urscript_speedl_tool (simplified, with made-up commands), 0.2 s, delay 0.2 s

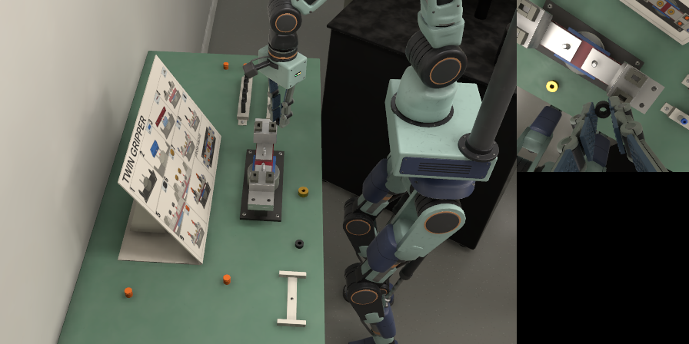R 65 965 1097, 1 100 1, -69 0 72, 19. Base. Camera 1144, 1 73 69, 100 -1 0

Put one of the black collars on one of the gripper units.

speedl(in_tool([0.058, 0.012, 0.091, 0.03, 0.01, -0.36]), a=5)
rq_move(238)
set_base([0.000, 0.000, 0.00])
